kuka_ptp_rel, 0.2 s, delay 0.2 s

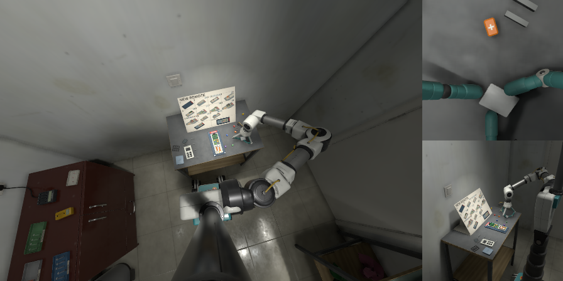R joints 93 64 -122 102 -97 61 -54, 437 -322 -19, 0 0 -100, 6 -100 0, 30, tips 0 -20 166, 20 10 167, -20 10 167. Torso joints 393. Base. Camera 47 -18 1072, 36 -4 -93, -14 -99 0

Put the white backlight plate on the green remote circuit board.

PTP_REL {A1 1.41, A2 0.90, A3 0.58, A4 1.16, A5 0.51, A6 1.78, A7 -0.14}
GRIP(15.4)
